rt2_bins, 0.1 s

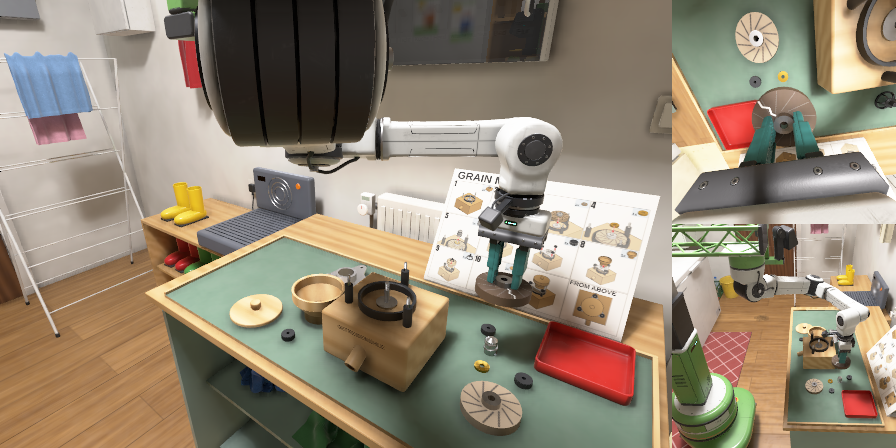R 760 -80 181, -1 0 -100, 0 100 0, 28. Camera 149 -194 516, 73 57 -38, 61 -79 -3

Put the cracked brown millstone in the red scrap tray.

0 137 110 119 128 128 128 202
